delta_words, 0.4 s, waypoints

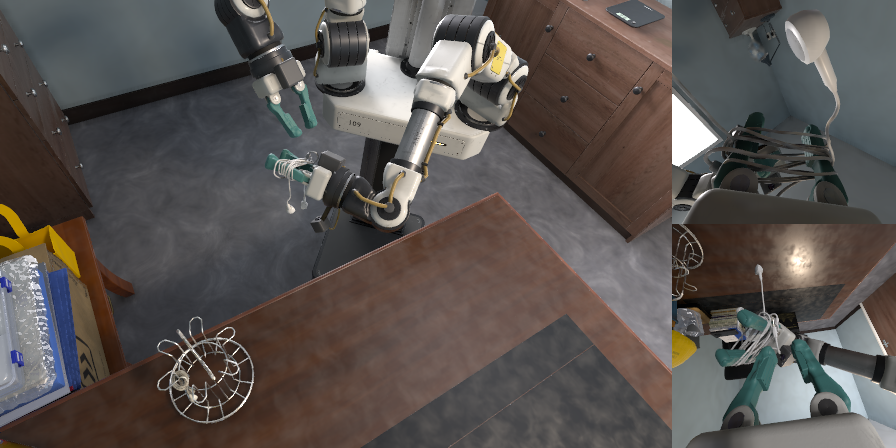R -27 468 519, 47 74 -48, 71 0 70, 17. L -57 505 471, -90 -8 43, -31 -57 -76, 43. Camera 948, 5 82 57, 100 -6 0

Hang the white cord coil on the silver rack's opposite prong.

R left 21 up 9 away 43 tipaway 0 open 28 L away 1 open 1
